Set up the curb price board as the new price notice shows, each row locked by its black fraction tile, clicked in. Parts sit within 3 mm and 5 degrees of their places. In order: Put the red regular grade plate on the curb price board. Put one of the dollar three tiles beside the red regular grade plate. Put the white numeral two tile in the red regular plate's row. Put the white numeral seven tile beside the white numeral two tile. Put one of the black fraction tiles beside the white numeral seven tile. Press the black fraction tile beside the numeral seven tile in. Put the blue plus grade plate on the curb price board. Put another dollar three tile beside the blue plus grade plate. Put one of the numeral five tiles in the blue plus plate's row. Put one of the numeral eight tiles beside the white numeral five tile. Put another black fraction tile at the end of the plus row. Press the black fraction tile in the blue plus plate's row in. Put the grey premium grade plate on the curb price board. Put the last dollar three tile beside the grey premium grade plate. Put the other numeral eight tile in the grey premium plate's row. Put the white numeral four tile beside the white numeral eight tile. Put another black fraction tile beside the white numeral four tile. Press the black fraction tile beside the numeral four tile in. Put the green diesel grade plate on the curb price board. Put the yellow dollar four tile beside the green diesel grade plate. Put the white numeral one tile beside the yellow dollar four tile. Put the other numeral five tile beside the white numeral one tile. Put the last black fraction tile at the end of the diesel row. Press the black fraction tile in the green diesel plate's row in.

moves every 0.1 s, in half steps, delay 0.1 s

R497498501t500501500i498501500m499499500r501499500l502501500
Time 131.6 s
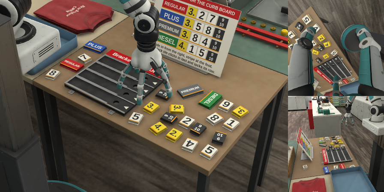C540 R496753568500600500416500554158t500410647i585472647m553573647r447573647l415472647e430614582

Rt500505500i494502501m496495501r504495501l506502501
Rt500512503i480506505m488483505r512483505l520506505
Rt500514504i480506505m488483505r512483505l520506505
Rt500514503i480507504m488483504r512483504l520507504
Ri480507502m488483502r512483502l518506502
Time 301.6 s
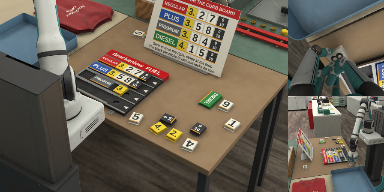C540 R398810675499600501591501459043t500473646i480507593m517526648r482525648l513504621e414670606

R601482449501506498500
R610484444502506496500
R614486442500508496500
R615490443500508496500
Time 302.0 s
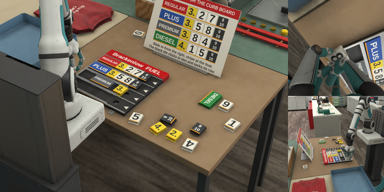C540 R421806664501600503589501455043t500473646i480507593m517526648r482525648l513504621e424664597

R615494443502508496500
R615496443503508495500
R615500443501508494500
R615504443500508496500
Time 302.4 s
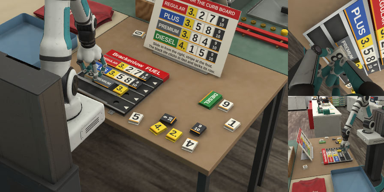C540 R446805652503600504586499449043t500473646i480507593m517526648r482525648l513504621e433661590

R615508443500506496500
R614512444503506495500
R609516446503508495500
R600520450500508496500
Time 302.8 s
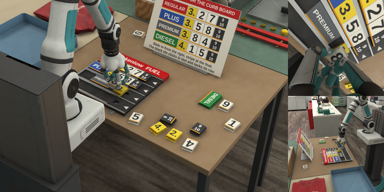C540 R468807642505600505584499445043t500473646i480507593m517526648r482525648l513504621e439661587

R577520461
R551520475500502496500
R527514487
R510508494501502498500
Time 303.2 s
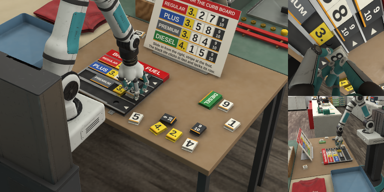C540 R485812633507600505581497442043t500473646i480507593m517526648r482525648l513504621e448663587

R502504496
hold
hold
hold
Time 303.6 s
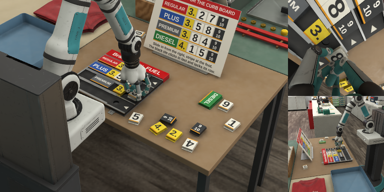C540 R486813633508600505581497441043t500473646i480507593m517526648r482525648l513504621e449664588

R500506500498498499500
R498512499499496497500
R497514501
R496510500
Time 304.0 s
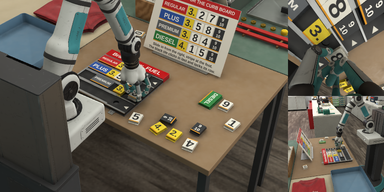C540 R486815633509600505582496443043t500473646i480507593m517526648r482525648l513504621e450665590

R496506500
R494504499
R490502502
R487500503
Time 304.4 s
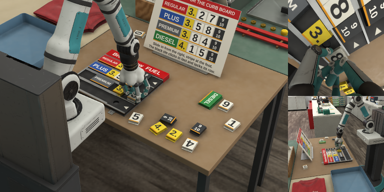C540 R485817633509600505582496443043t500473646i480507593m517526648r482525648l513504621e450665591

R485500508495500504500
R481502515492500507500
R476502521492500507500
R470500523
